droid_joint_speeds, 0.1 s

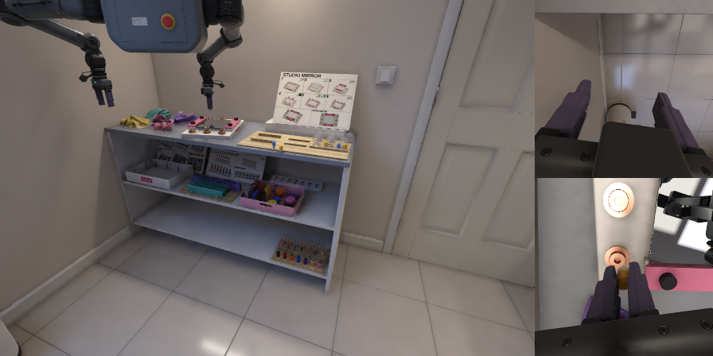R joints 79 0 -108 48 -69 4 46, 568 -44 929, -1 0 -100, -100 -7 1, 15. L joints 87 89 -111 121 -69 -12 87, 301 450 991, 0 0 -100, -53 -85 0, 76. Torso joints 711. Base. Camera -1108 -375 1239, 90 -2 -44, -2 -100 1

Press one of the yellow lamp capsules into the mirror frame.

[-0.10, -0.20, -0.09, -0.41, 0.10, 0.15, -0.18, 1.00, 0.00, 0.00, 0.00, 0.00, 0.00, 0.00, 0.00, 0.19, 0.001, 0.000, 0.000, 0.00]
